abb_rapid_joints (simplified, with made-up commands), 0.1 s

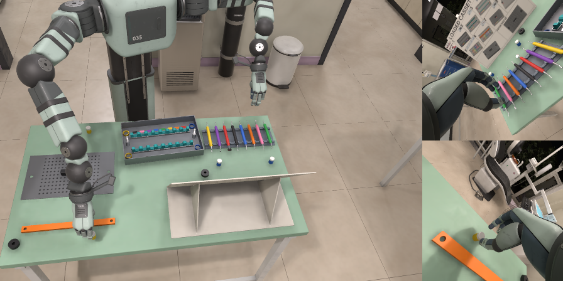R joints 100 38 36 70 26 10 -30, 623 -386 53, 0 -1 -100, 93 -36 0, 16, tips 13 19 105, 13 59 105, 5 37 62, -8 34 55. L joints 103 91 70 129 48 16 -79, 406 325 144, 1 2 -100, -94 33 0, 23, tips 12 -22 105, 20 -57 105, 5 -57 105, -8 -34 55. Torso joints 835. Base. Camera 1139 -371 1048, -52 38 -77, 47 87 11
T_ROB_R: MoveAbsJ [99.9,38.3,35.5,69.8,26.5,9.9,-30.2], v10, fine, tool0;
T_ROB_R: g_MoveTo 15.8;
T_ROB_R: Set_thumb [12.6,19.5,104.9];
T_ROB_R: Set_index [13.1,59.0,105.3];
T_ROB_R: Set_middle [5.3,36.7,62.2];
T_ROB_R: Set_ring [-8.2,33.8,55.4];
T_ROB_L: MoveAbsJ [103.4,91.5,69.5,129.5,48.4,16.1,-78.6], v10, fine, tool0;
T_ROB_L: g_MoveTo 23.1;
T_ROB_L: Set_thumb [12.1,-21.6,104.6];
T_ROB_L: Set_index [19.8,-57.1,105.2];
T_ROB_L: Set_middle [5.2,-57.4,105.0];
T_ROB_L: Set_ring [-8.4,-34.1,55.0];
Set_torso [834.7];
Set_base [0.0,0.0,0.0];

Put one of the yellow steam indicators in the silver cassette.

T_ROB_R: MoveAbsJ [100.0,38.3,35.5,69.9,26.5,9.9,-30.2], v10, fine, tool0;
T_ROB_R: g_MoveTo 15.2;
T_ROB_R: Set_thumb [12.7,19.5,105.0];
T_ROB_R: Set_index [13.0,58.1,105.3];
T_ROB_R: Set_middle [5.3,36.7,62.9];
T_ROB_R: Set_ring [-8.2,33.8,55.5];
T_ROB_L: MoveAbsJ [104.8,93.9,70.3,123.4,49.3,9.9,-85.0], v300, fine, tool0;
T_ROB_L: g_MoveTo 23.2;
T_ROB_L: Set_thumb [12.2,-21.4,104.7];
T_ROB_L: Set_index [19.9,-57.4,105.3];
T_ROB_L: Set_middle [5.2,-57.5,105.0];
T_ROB_L: Set_ring [-8.4,-34.1,55.1];
